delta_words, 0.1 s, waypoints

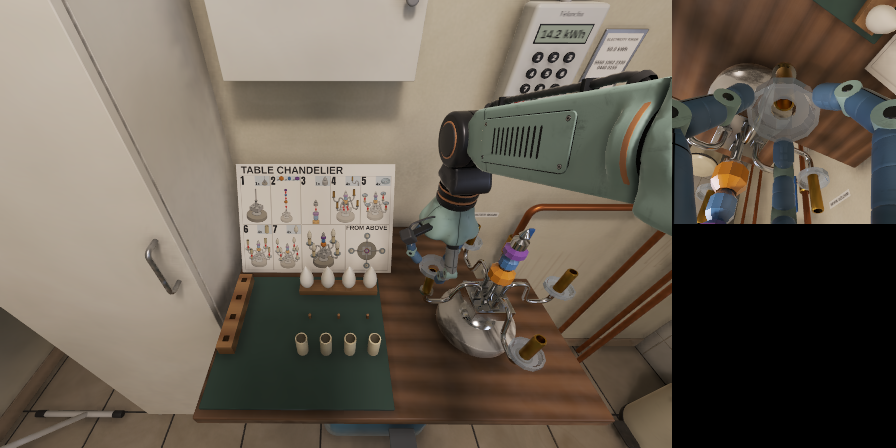R 190 414 361, 2 100 0, 0 0 100, 49, tips 0 -33 146, 28 16 146, -28 16 146. Base. Head 0 41. Camera 636, 0 66 75, 100 0 0

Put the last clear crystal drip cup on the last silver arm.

R down 8 away 2 tipaway 0 close 15t500509497i486492495m512493496 B501499500 E499500
